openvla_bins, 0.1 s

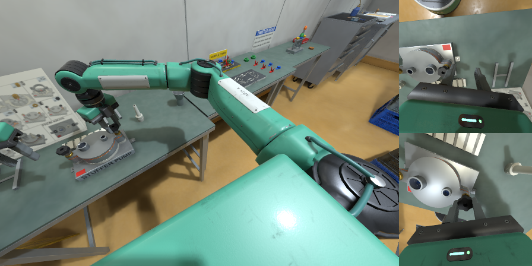R -349 -25 539, 0 64 76, 39 -70 59, 32. L -533 79 401, 0 64 77, -93 28 -24, 46. Base. Camera 521, 0 -64 -77

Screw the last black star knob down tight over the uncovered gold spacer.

128 128 128 128 128 128 51 128 128 128 128 128 128 107 128 128 128
